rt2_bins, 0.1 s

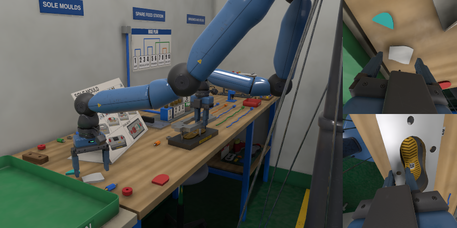R 418 -138 91, -1 0 -100, 99 -10 -1, 30. L 574 391 39, 0 0 -100, -52 -85 0, 87. Base. Camera -97 1017 477, 49 -83 -27, -86 -51 1

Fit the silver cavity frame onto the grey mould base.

0 128 128 128 128 128 128 217 128 128 128 128 128 128 19 128 128 128
